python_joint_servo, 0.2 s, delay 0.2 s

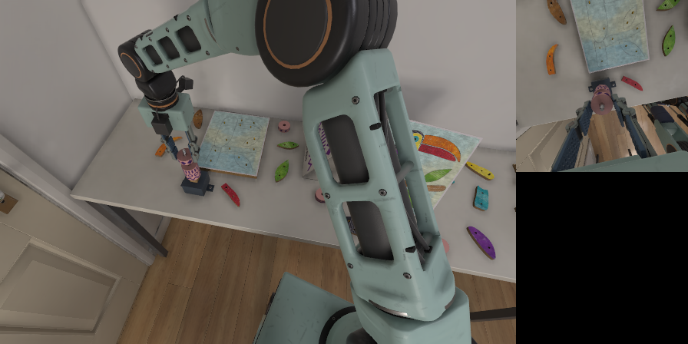R joints -46 45 29 82 -24 59 63, 274 521 178, 0 0 -100, 29 -96 0, 45. Torso joints 418. Base. Camera -17 165 721, 49 23 -84, 43 -90 0
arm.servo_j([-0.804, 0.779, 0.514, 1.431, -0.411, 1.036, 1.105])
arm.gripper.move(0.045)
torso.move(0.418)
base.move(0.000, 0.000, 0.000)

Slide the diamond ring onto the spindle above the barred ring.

arm.servo_j([-0.796, 0.822, 0.524, 1.448, -0.452, 0.988, 1.131])
arm.gripper.move(0.039)
